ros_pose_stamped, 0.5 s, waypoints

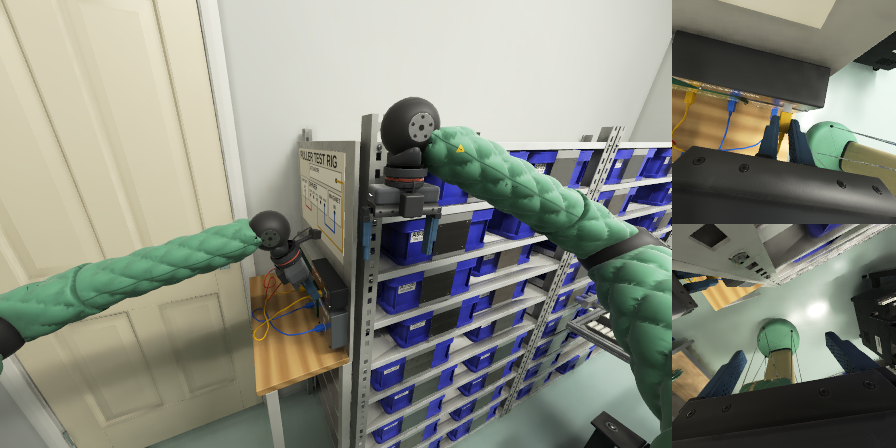R 510 -189 1267, 0 0 -100, 0 -100 0, 110. L 645 -37 1090, 10 -43 -90, -98 -21 -1, 14. Camera 156 -16 1456, 93 -15 -34, -16 -99 0
right_pose: {position: {x: 0.5101, y: -0.1893, z: 1.2674}, orientation: {x: 1.000, y: 0.000, z: -0.001, w: 0.000}}
right_gripper: {position: 0.1100}
left_pose: {position: {x: 0.6453, y: -0.0375, z: 1.0900}, orientation: {x: 0.757, y: -0.612, z: 0.180, w: 0.142}}
left_gripper: {position: 0.0141}

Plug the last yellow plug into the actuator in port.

right_pose: {position: {x: 0.5099, y: -0.1874, z: 1.2680}, orientation: {x: 1.000, y: 0.000, z: -0.001, w: 0.000}}
left_pose: {position: {x: 0.6483, y: -0.0491, z: 1.0898}, orientation: {x: 0.757, y: -0.612, z: 0.179, w: 0.142}}
left_gripper: {position: 0.0000}
